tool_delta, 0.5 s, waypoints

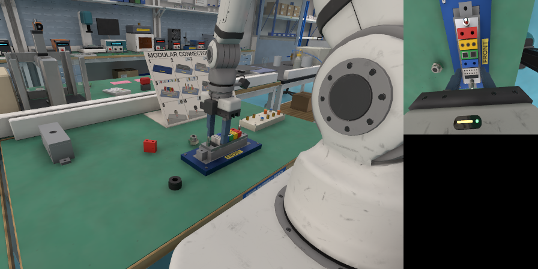R 55 276 586, 0 100 1, 67 1 -74, 44. Base. Camera 346, 2 42 91, 100 -4 0

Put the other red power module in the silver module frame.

R472470454500500484503 B500500500
